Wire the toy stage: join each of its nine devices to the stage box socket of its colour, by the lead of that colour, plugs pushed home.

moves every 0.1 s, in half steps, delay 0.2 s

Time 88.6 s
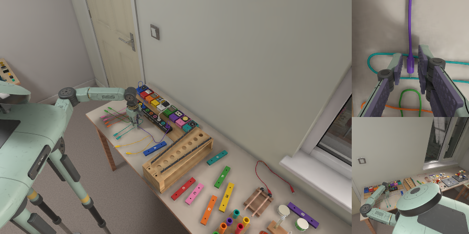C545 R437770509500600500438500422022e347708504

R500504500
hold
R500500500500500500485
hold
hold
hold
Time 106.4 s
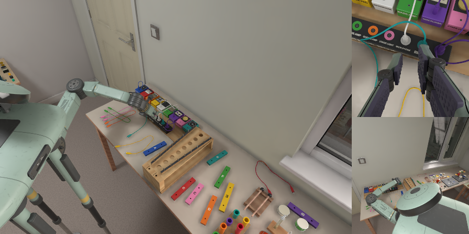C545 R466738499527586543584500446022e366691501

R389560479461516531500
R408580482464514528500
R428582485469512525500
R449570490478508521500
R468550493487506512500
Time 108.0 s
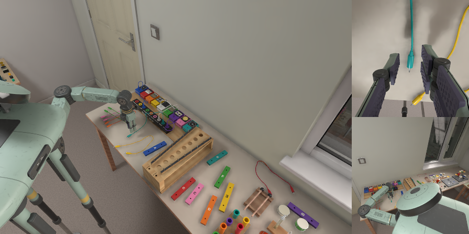C545 R431761491499600500571500429026e342704504

R497540495500508500500
R499530498
R499526498
R501512502
hold
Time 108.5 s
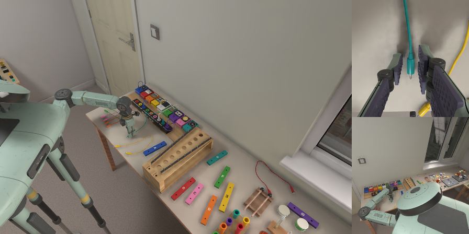C545 R429771489499600500564501423022e341710504

hold
R500500500500500500484
hold
hold
hold
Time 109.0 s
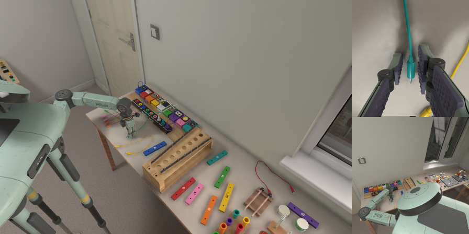C545 R430773489500600500564500423019e341711504

hold
hold
hold
hold
R500480500500500497500
R504456499502500496500
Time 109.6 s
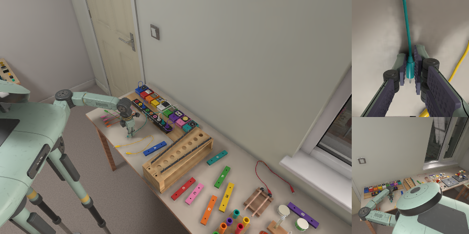C545 R430773489500600500564500423011e341711504

R514430502505500494500
R527418503510500490500
R546406506514498485500
R565406508514498482500
R588418513516500481500
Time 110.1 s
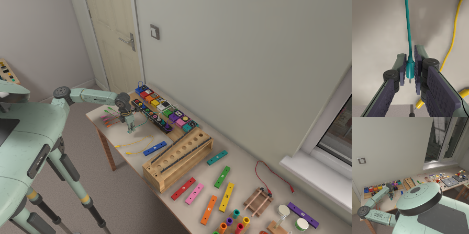C545 R433760490505600504564500423011e341704504

R608436516516500478500
R619454518516498478500
R622464519516498478500e581492493
R620474520519500479500
R621480521519500479500
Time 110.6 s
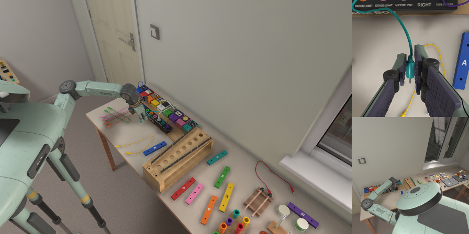C545 R456740493521596518565500424011e356694503

R623482520518500477500
R623486520518500477500
R623492520519498479500
R623496518519498479500
R620504513519500479500
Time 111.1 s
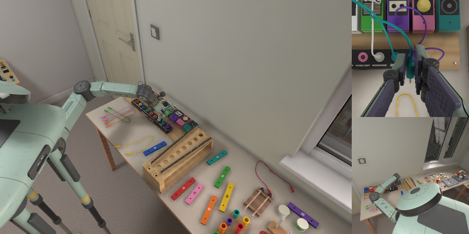C545 R488735498537587532565500424011e378693499

R615514509516500478500
R597534502516500481500
R579552493514500482500
R550570491512500486500
R533576494509500489500
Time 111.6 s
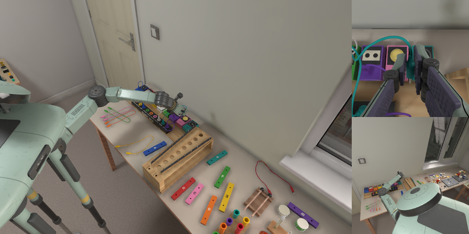C545 R518737501550574545566500425011e398697491

R515568497
R506552498
R502528499
hold
hold
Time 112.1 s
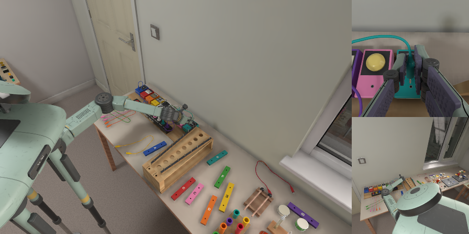C545 R526753499556567549566500425011e404707488

hold
R497510500
R498520497
R498524497
R498520497
R496512498
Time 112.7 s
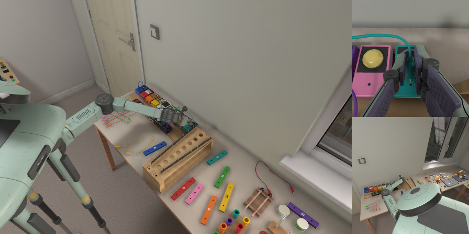C545 R526756499556567549566500425011e404708489

R495504496
R490502493500500503500
R483498487496500505500
R480498482494500509500
R480502482491500511500
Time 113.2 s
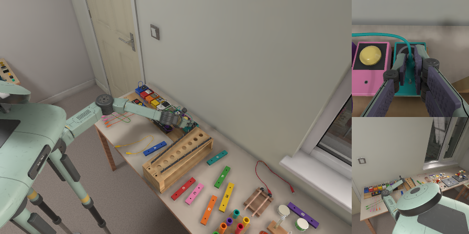C545 R525758498557566550566500425011e403709489

R483506487491500511500
R487510492493500510500
R492514496
R496518498498500504500
R497526500
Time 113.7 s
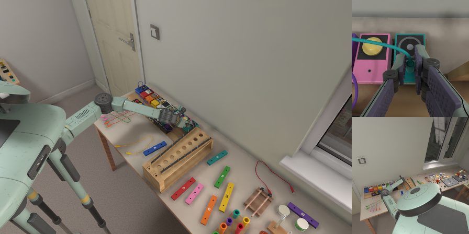C545 R522756495553571547566500425011e402708489

R498534501
R498536501
R498542501
hold
hold
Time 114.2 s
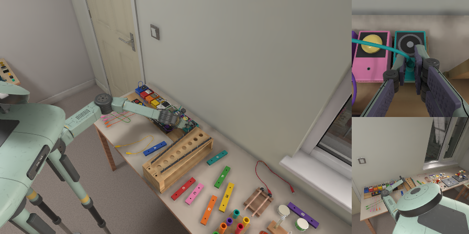C545 R522758495553570547566500425011e402709489

R498522501
R498514501
R498506501
R497502500498500504511
hold
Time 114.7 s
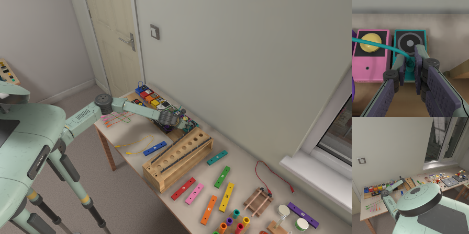C545 R522759495553571547566500425011e402709489

R500500500
hold
hold
hold
R491482494
